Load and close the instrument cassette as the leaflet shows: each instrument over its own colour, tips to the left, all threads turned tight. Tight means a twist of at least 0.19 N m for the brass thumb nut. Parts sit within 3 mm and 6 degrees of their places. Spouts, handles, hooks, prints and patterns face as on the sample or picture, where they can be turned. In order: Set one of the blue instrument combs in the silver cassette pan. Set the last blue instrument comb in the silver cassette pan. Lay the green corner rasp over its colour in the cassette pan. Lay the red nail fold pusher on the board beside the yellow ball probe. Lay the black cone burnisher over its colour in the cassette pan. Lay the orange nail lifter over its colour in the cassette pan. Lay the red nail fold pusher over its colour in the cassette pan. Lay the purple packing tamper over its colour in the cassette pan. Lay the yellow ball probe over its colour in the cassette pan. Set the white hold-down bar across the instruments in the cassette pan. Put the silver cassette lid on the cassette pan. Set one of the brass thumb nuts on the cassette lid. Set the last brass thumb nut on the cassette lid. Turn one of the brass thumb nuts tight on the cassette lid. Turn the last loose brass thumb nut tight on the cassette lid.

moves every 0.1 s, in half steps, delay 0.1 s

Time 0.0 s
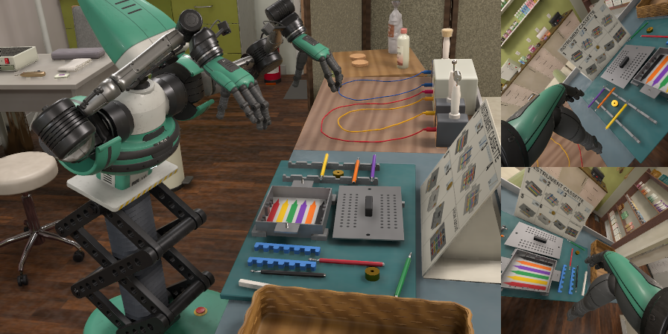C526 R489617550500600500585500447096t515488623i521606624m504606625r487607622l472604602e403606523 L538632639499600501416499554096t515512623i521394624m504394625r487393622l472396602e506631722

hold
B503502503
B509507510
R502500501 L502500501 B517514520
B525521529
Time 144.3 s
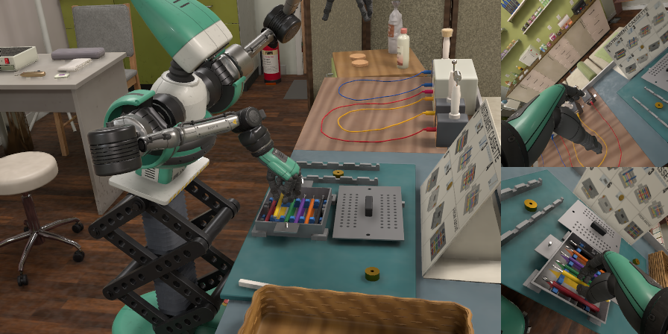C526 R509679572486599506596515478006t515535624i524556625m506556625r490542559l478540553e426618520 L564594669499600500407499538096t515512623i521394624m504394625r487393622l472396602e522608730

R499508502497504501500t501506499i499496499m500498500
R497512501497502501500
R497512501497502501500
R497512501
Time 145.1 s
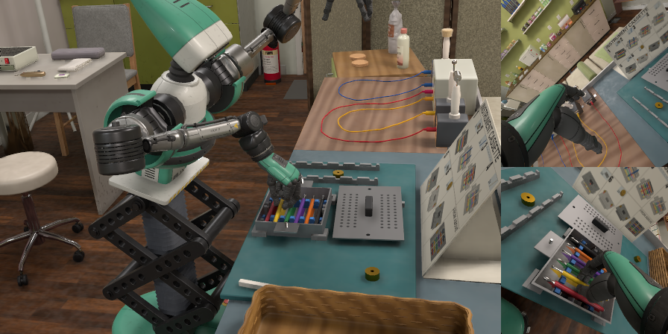C526 R508683572485599504595515474006t515535625i524555626m507556626r490542559l478540553e429618520 L564594669499600500407499538096t515512623i521394624m504394625r487393622l472396602e522608730

hold
hold
R500498500
hold
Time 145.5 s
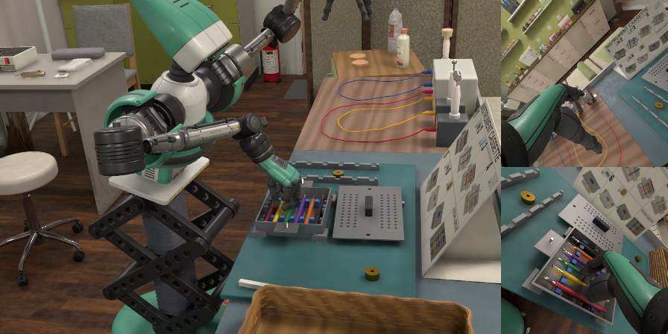C526 R509684572485599504595515474006t515534625i524555625m506555626r490542559l478540553e429618520 L564594669499600500407499538096t515512623i521394624m504394625r487393622l472396602e522608730

hold
hold
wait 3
Rt501504499i500498499m500499499
R500500500499500497500t500501500i500499500m500499500
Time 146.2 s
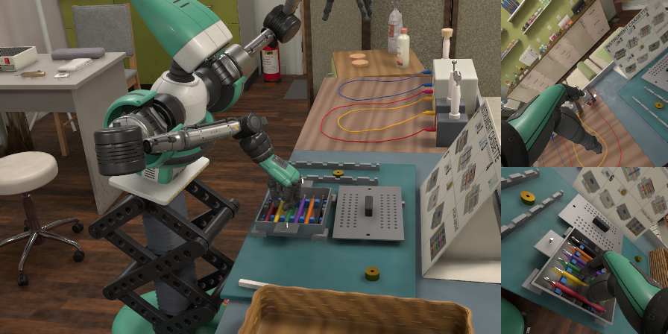C526 R509683572485599504595515474006t515535625i524555625m507556626r490542559l478540553e429618520 L564594669499600500407499538096t515512623i521394624m504394625r487393622l472396602e522608730

Rt500499500i500501500m500501500
Rt500498500i500502500m500502500
Rt500498500i500503500m500503500
Rt500497500i500503500m500504500
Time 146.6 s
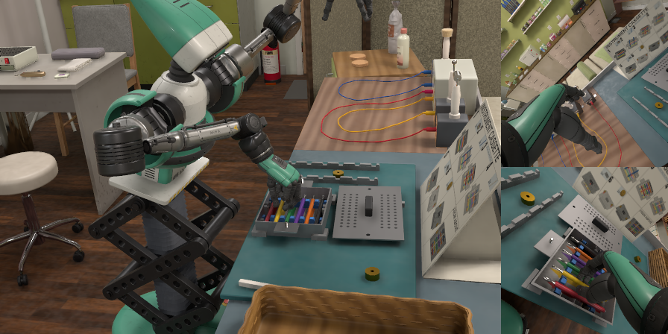C526 R509683572486599504596514474009t515533625i524557625m507557625r490542559l478540553e429618520 L564594669499600500407499538096t515512623i521394624m504394625r487393622l472396602e522608730

Rt500498500i500503500m500505501
Rt500500499
Rt500501500m500504501
R500498500m500504501
R500496500m500504501
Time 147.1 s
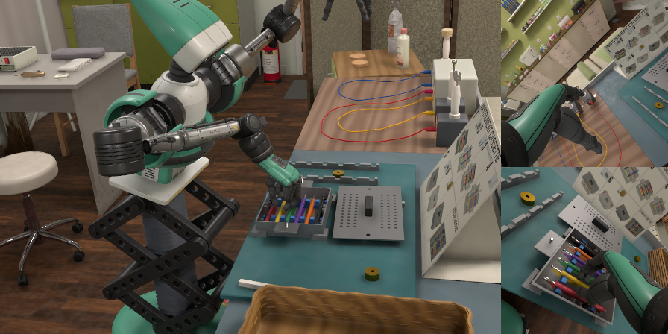C526 R509683572486599503596514474013t515531624i524560625m506559625r490542559l478540553e429618520 L564594669499600500407499538096t515512623i521394624m504394625r487393622l472396602e522608730

R499486497500498500500m500504501
R498470495
R495458479500488500500i500501500r500500502l500500502
R491454454501474498500m500499500r500500503l500500503
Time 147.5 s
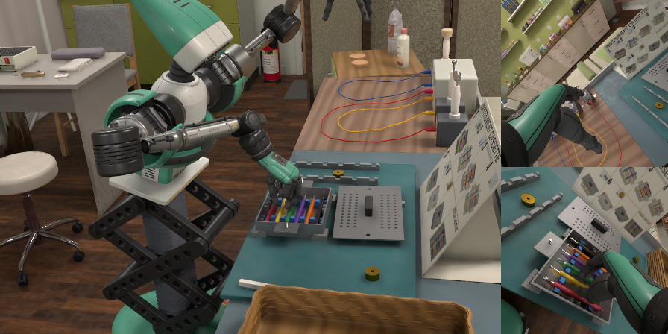C526 R508681572486599503596514475015t515532625i524560626m506563626r490542559l478540553e427618520 L564594669499600500407499538096t515512623i521394624m504394625r487393622l472396602e522608730

R487462425499458496500t500496499i500505500m500503499r500500504l500500503
R482476402500444494500t500495499i500507500m500504499
R479488386500436494500r500500502l500500502
R478496377500430494500i500503500r500500502
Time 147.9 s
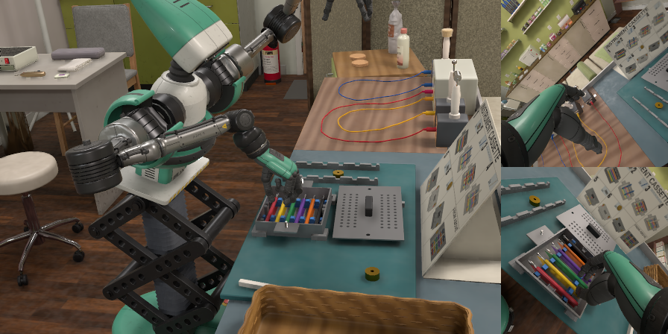C526 R506673559489599500599511501021t515529624i524565625m506565625r490541562l478540556e412628519 L564594669499600500407499538096t515512623i521394624m504394625r487393622l472396602e522608730

R479498376500430494500r500500502
R479500376500428494500l501500501
R479500376503428492500r500499501
R479500376503428492500r500499501
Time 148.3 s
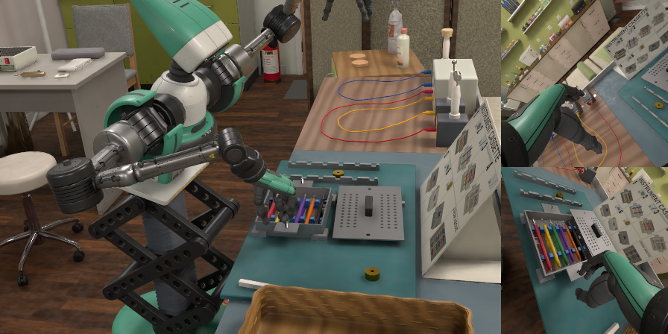C526 R502672534495600497589506546025t515527624i524568625m506567625r490541565l478540558e403636520 L564594669499600500407499538096t515512623i521394624m504394625r487393622l472396602e522608730

R479502380502432494500l500499501
R482508385502434494500
R485518401503444497500r500500501e570470489
R488530426503458499500e565478491
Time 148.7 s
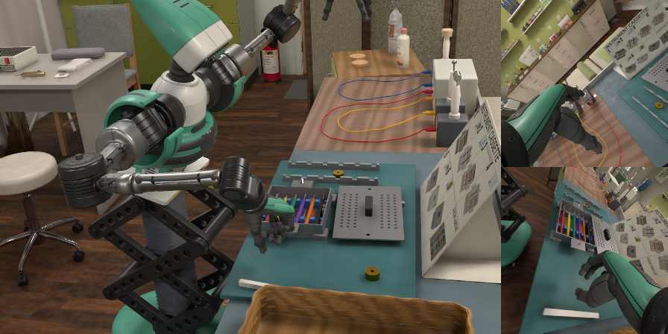C526 R498673510501600499558500581025t515527624i524568625m506567625r490540565l478539559e411632519 L564594669499600500407499538096t515512623i521394624m504394625r487393622l472396602e522608730

R492534452500472500500e546486497
R494530475498484499500
R498518489
hold
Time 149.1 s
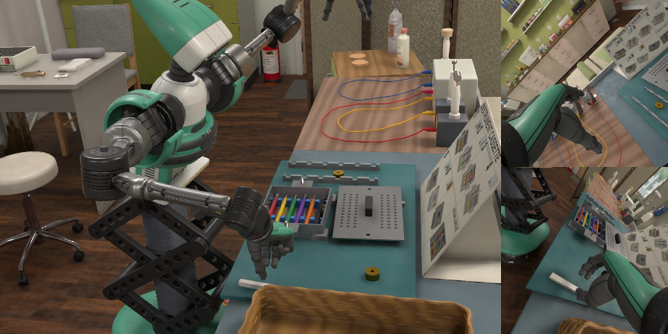C526 R497679499503600501539498592025t515527624i524568625m506567625r490540566l478539559e420629518 L564594669499600500407499538096t515512623i521394624m504394625r487393622l472396602e522608731

R500502500
hold
hold
hold
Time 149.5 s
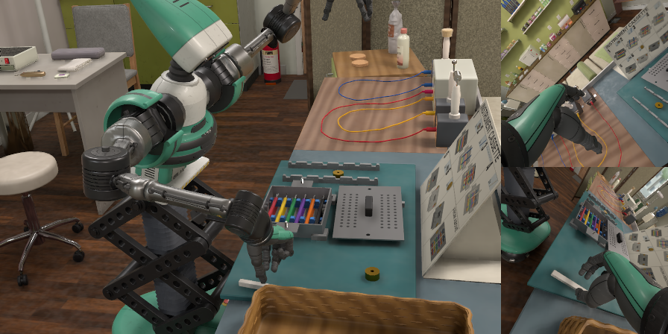C526 R497680498503600500538499592025t515527624i524568625m506567625r490540566l478539559e421629518 L564594669499600500407499538096t515512623i521394624m504394625r487393622l472396602e522608731

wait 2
R500508500
R500516500
R498526499
R498530499
R498526499
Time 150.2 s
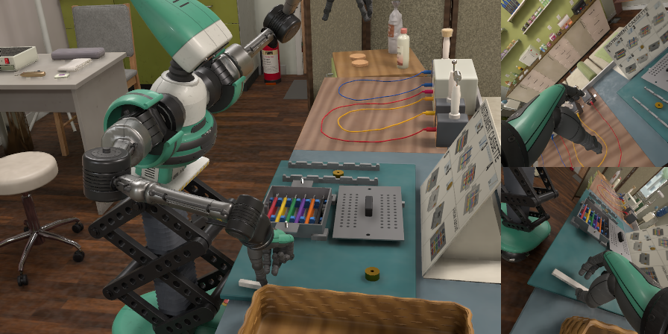C526 R497683498503600500538499592025t515527624i524568625m506567625r490540566l478539559e421630518 L564594669499600500407499538096t515512623i521394624m504394625r487393622l472396602e522608731

R500518500t500501500i500497500m500497500
R500510500t500504500i500495500m500495500
R500506500i500495500
Ri500494500m500495500
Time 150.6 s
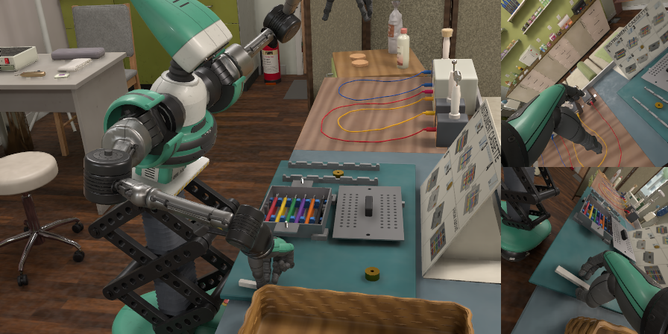C526 R497687498503600500538499592022t515528624i524565626m506565625r490540566l478539559e421631518 L564594669499600500407499538096t515512623i521394624m504394625r487393622l472396602e522608731

Rt500503500i500494500m500495500
Ri500494500m500495500
Rt500503501i500494500m500495500
Rt500503501i500494500m500495500
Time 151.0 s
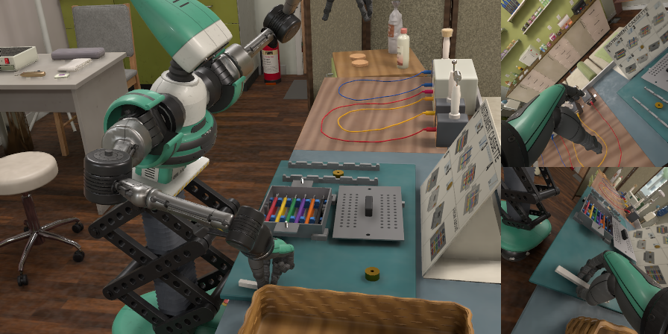C526 R497688498503600500538499592011t515532624i524558626m506558625r490540566l478539559e421631518 L564594669499600500407499538096t515512623i521394624m504394625r487393622l472396602e522608731

Rt500499500i499498500m500495500
Rt501508497i498495498m500497498r500500499
R500494500t502517494i498492496m499494496r500500497l501500497
R500482500t503524491i498490495m499492495
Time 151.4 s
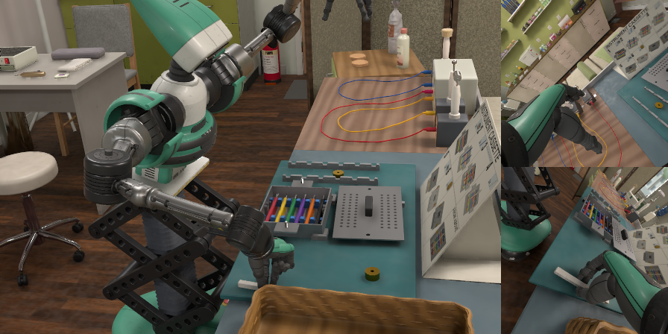C526 R497687498503600500538499592009t515531625i524555626m507555626r490540566l478539559e421631518 L564594669499600500407499538096t515512623i521394624m504394625r487393622l472396602e522608731

R501462504r500500497
R503444514i497489496m499491495r500500497l501501498
R508438537500498500500t502521493r500500497l501501498
R513446564500496500500r500500497l500500498
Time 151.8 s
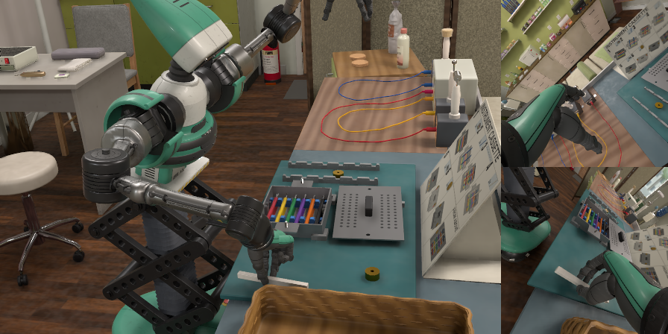C526 R497681499503600500538499592006t515534624i524555625m506555625r490540562l479540556e420630518 L564594669499600500407499538096t515512623i521394624m504394625r487393622l472396602e522608731

R520460592500494500500r500500497l500500498
R527474614500494500500
R529488625502494501500r500501497l500501498
R531496632502492501500
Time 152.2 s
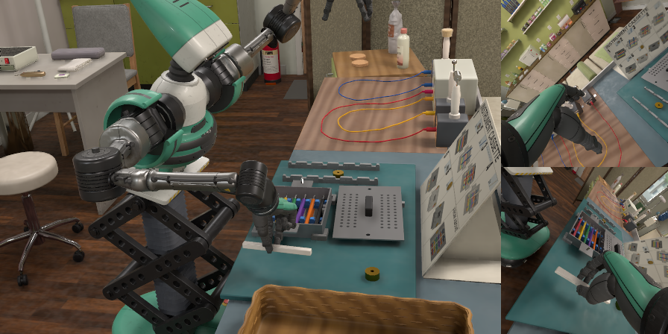C526 R501673516503600500535499594006t514534624i523555626m505555625r490540559l479540553e417630518 L564594669499600500407499538096t515512623i521394624m504394625r487393622l472396602e522608731

R532500635503492499500e515490499
R532500637501492498500r499501499l500501499e524484498
R528500634501494498500e532482501
R529504627502494501500e544482503
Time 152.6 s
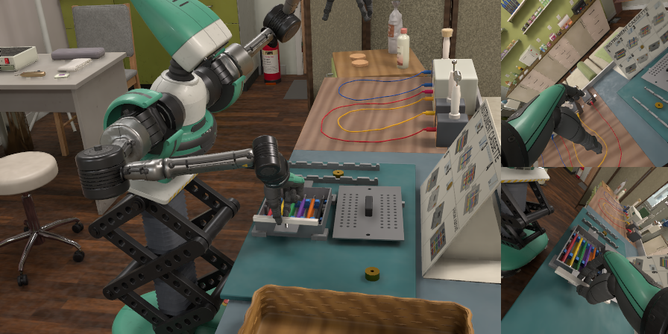C526 R507672542503600500530500595006t514534624i523555626m505555625r490541557l479541552e420628518 L564594669499600500407499538096t515512623i521394624m504394625r487393622l472396602e522608731

R526510611502494501500r500502499e545480505
R521518588503494499500
R516518563
R510514538
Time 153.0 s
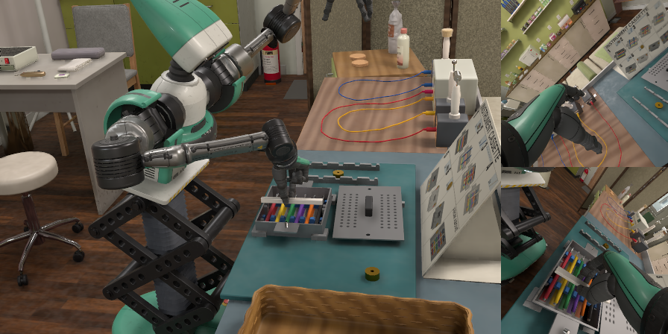C526 R512674564502600500526500597006t514534624i523555626m505555625r490543556l478542551e428624519 L564595669499600500407499538096t515512623i521394624m504394625r487393622l472396602e522608730

R502510518
R501506504
R500502500
hold
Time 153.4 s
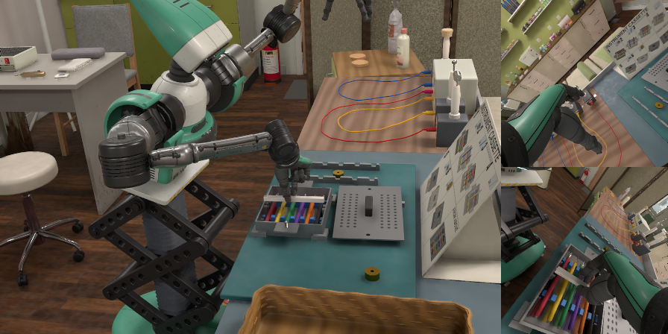C526 R513676570502600500526499597006t514534624i523555626m505555625r490543556l478542551e431624519 L564594669499600500407499538096t515512623i521394624m504394625r487393622l472396602e522608730

hold
hold
Rt501521492
hold
hold
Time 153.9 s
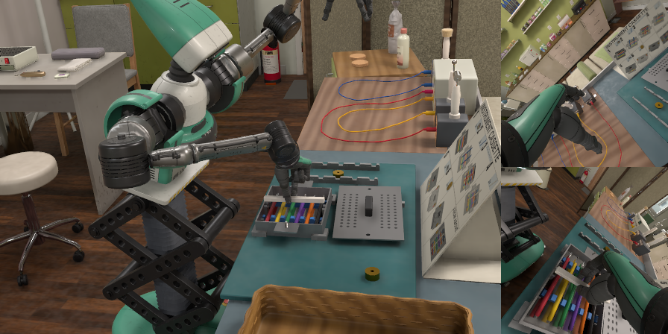C526 R513676569503600501526499597006t514534624i523555626m505555625r490543556l478542551e431624519 L564594669499600500407499538096t515512623i521394624m504394625r487393622l472396602e522608730

R499500502
R501504504
R501508504
R499510502
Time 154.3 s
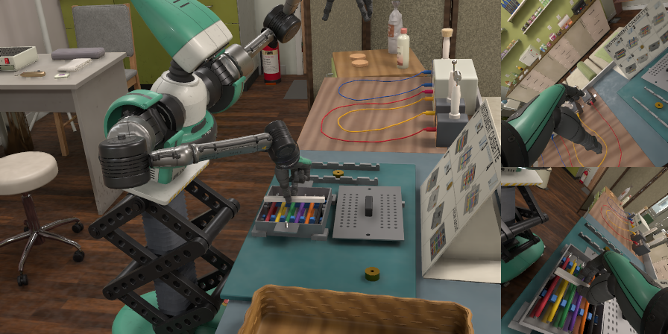C526 R513677570503600501526499597006t514534624i523555626m505556625r490543556l478542551e431624519 L564594669499600500407499538096t515512623i521394624m504394625r487393622l472396602e522608730

R499510502
R500512500
R500512500
R500512500
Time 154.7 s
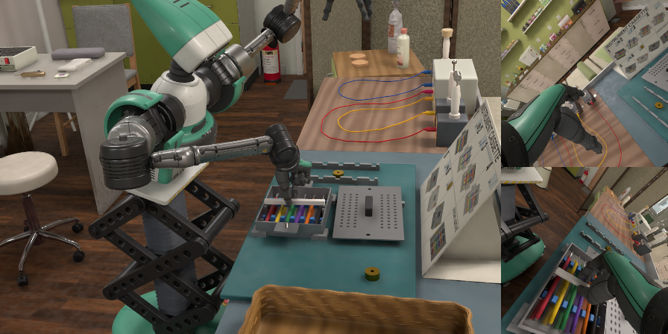C526 R513679570502600501526499597006t514534624i523555626m505556625r490543556l478542551e431625519 L564594669499600500407499538096t515512623i521394624m504394625r487393622l472396602e522608730

R500510500
hold
R498502499
hold
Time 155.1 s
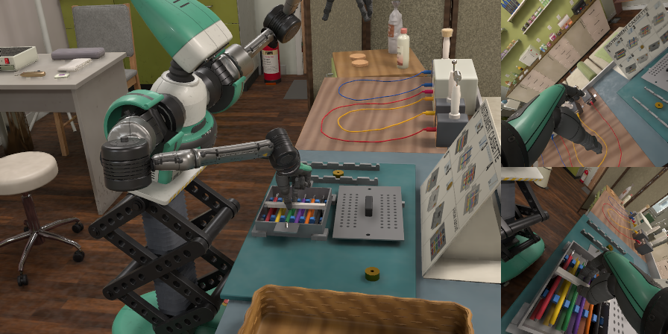C526 R513681570502600501526499597006t514534624i523555626m505556625r490543556l478542551e431626519 L564594669499600500407499538096t515512623i521394624m504394625r487393622l472396602e522608730

hold
R500500500
hold
Rt501515495i499491497m500493497
Rt500505499i500497499m500498499
Rt500499500i500501500m500501500
Rt500499500i499501500m500501500
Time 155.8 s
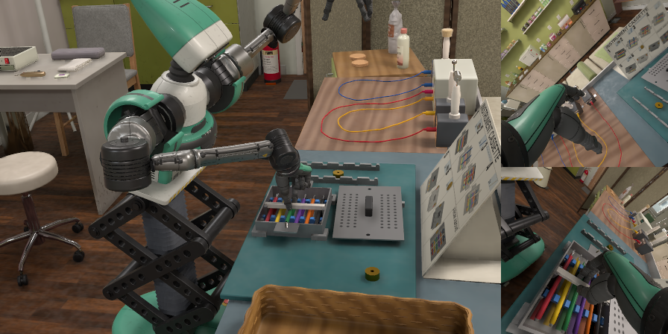C526 R513681570503600501526499597007t514533624i524555626m505556625r490543556l478542551e431626519 L564594669499600500407499538096t515512623i521394624m504394625r487393622l472396602e522608730

Rt500499500i499502500m500502500
Rt500498500i499502500m500502500
Rt500495500i500507500m500506500r500499501l500499501
Rt501496500i500507500r500500503l500500503
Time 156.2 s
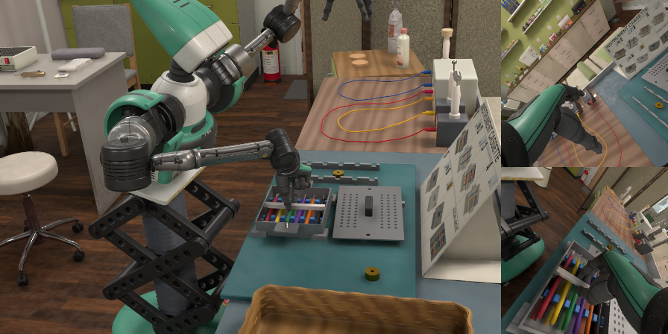C526 R513681570503600501526499597012t514531624i523558626m505558625r490543556l478542551e431626519 L564594669499600500407499538096t515512623i521394624m504394625r487393622l472396602e522608730

Rt501499500i501505499m501504500r500499505l500499504
Rm501502500r500497505l501497504
R500494500502502501500r500498505l501498504
R502482501r500499504l501499504
